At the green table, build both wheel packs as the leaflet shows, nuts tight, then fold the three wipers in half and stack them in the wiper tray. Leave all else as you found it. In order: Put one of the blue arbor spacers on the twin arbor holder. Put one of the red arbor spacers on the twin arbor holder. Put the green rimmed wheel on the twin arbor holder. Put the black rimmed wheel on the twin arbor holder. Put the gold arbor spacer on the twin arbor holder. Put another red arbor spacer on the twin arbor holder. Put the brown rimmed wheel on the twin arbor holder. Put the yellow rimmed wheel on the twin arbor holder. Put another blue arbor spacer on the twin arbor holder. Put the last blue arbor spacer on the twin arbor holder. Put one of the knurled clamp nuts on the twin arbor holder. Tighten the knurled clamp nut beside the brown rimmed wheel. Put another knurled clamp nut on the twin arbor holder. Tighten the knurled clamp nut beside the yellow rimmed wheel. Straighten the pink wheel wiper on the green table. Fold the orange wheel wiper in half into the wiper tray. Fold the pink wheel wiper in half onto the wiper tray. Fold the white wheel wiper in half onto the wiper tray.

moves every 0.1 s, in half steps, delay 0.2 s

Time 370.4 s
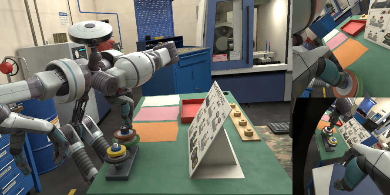C516 R418578395499600500580501560059t521518654i530597655m506597655e324543453 L469597499500600500469500405000t536452651i526438652m509445579e523530560

Lt488522502i496474502m500501508
Lt487524502i497479501m499500510
Lt485526502
Lt483527502m500501504
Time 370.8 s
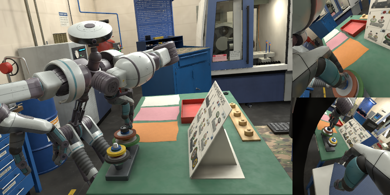C516 R418577396499600500580501560059t521518654i530597655m506597655e324543453 L469597500499600500470500405001t535455651i523421655m509446586e523531561

Lt481529502m500500502
Lt479531502
Lt477531501
Lt474532501
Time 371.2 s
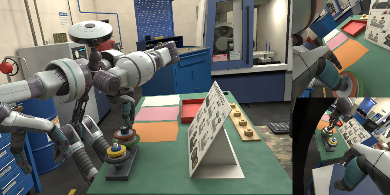C516 R419577396499600500580501560059t521518654i530597655m506597655e324543453 L470597500499600500471500404014t533462650i522410654m509446592e524530561

Lt472533500
Lt478515497
Lt504491501
Lt515481502
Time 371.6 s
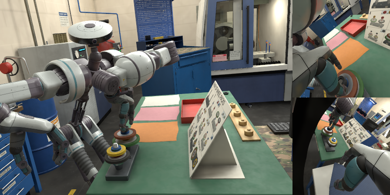C516 R418577395499600500580501560059t521518654i530597655m506597655e323543453 L468597499499600500470500405045t510493652i522410654m508446593e523531560

Lt515482502
Lt510487500
L501500499501486499500t509485500
L500500497501460499500t506484499
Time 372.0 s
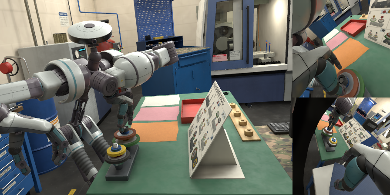C516 R418577396500600500580501560059t521518654i530597655m506597655e324543453 L468597499499600500469500405039t514487653i522410654m508446593e523531560

L500500497500442500500t505484499
L504500504499518501500t504485499
Lt503487499
L496496507501526499500t500489499
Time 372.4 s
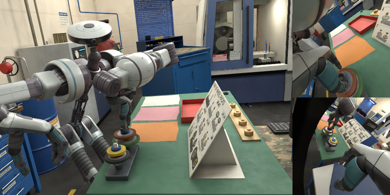C516 R418578395500600500580500560059t521518654i530597655m506597655e324543453 L467597498500600500492500400030t522478653i522410654m508446593e524533560

L496498504t496488498
Lt494488498
L500500506500510500500t492488498e494478500
L499498507500526500500t491489498e490460502
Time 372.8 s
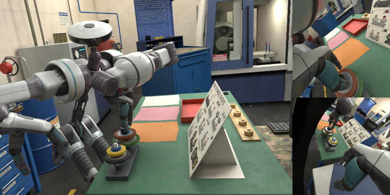C516 R418578395500600500580500560059t521518654i530597655m506597655e324543453 L468597498500600500473500404027t529476654i522410654m508446593e523531560

L496498507500536500500t491488497e487460499
L493498507500542500500t490488497e490472499
L493498507500544500500t487488497e494482500
L492498509500544500500t485488497e496484502
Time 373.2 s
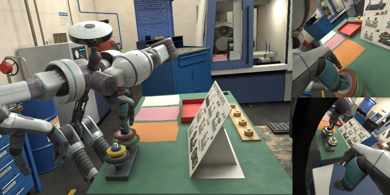C516 R418578395499600500580500560059t521518654i530597655m506597655e324544453 L469597498499600500460500408027t529475654i522410654m508446593e521526560

L491498510500534500500t482489497e497484503
L488498513500520500500t480489497e499492501
Lt479490497
Lt477490497
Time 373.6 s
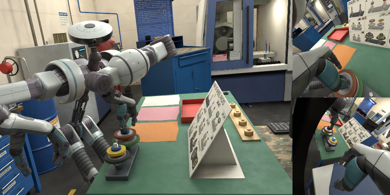C516 R418578395499600500580500560059t521518654i530597655m506597655e324544453 L469597497499600500438500422025t532474653i522410654m508446593e520522560

Lt475490496
L487498512t485494499i500503500
L491498508501504501500t488495500i500504500
L493498505t489496500i500504500
L496498502500502500500t489495499i500504500
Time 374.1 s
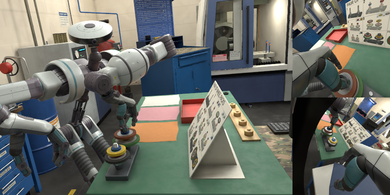C516 R418578395499600500580500560059t521518654i530597655m506597655e324543453 L469597497500600500437499422024t532473653i522411654m508446593e520522560

Lt489494499i500504500
L496500502500502500500i501504500
L497498503i500504500
L497498503500500500500t491495499i501504500
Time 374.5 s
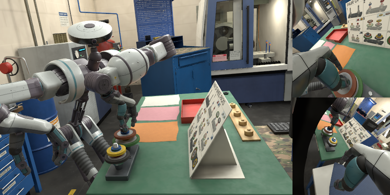C516 R418578395499600500580500560059t521518654i530597655m506597655e324544453 L469597497499600500437499422021t531472654i523416655m508446593e520523560

L497498503t491494499i500504500
L499500501i500504500
Li500504500
Lt493493499i501504500
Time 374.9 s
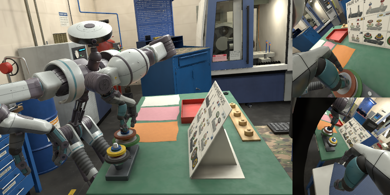C516 R418578395499600500580500560059t521518654i530597655m506597655e324544453 L470597496499600500438500422017t529471654i523421655m508446593e520523560

L497498503500500500500i500504500
L499498501i500504500
L499500501t493492499i500504500
L499500501i501505500
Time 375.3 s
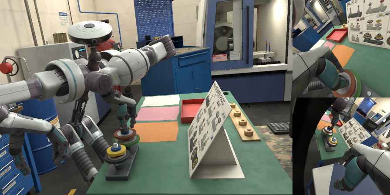C516 R418578395500600500580500560059t521518654i530597655m506597655e324544453 L470597496499600500438500421014t528470654i524425655m508446593e520523560

Lt494492499i500505500
L499498501t495492499i501505500
L499500501500500500500t495491499i501505500
L500500503t495491499
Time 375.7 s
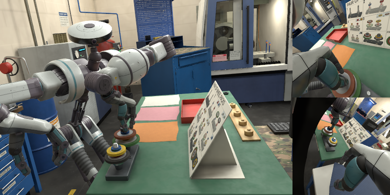C516 R418578395500600500580500560059t521518654i530597655m506597655e324543453 L470597495499600500438499421009t527468654i524431655m508446593e520523559

L500500503t495490499i500502500
L501500501t495489499
Lt496488498
L500500503t496487498
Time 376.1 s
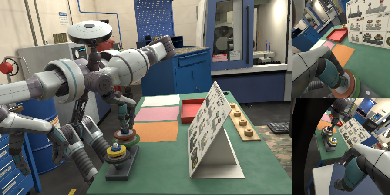C516 R418578395500600500580500560059t521518654i530597655m506597655e324543453 L470597495499600500439499421005t526466655i525435655m508446593e519523559

L500500503t496487498
L499500501t496487498
Lt496487498
L500500503t496491498i500501500
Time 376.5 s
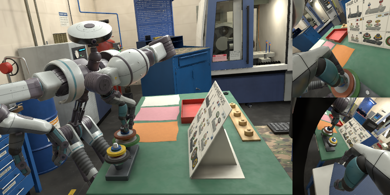C516 R418578395500600500580500560059t521518654i530597655m506597655e324544453 L470597494499600500439499421001t526462655i525435655m508446593e519523559

L500498503500498500500t496487496i501505498m500500499
Lt497483495i502510497m500501496
L500500503t497481494i502513495
L500500503i501509497m500500496
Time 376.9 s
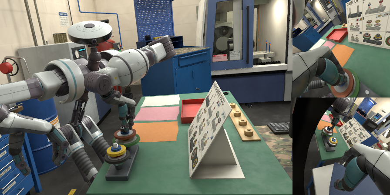C516 R418578395500600500580500560059t521518654i530597655m506597655e324544453 L470597494499600500439499421000t526458655i526438654m508446592e519523559

L500498503t496489497i500501500m500500496
Li500499500m500500496
Lm500499497
Lt496490497m500499500
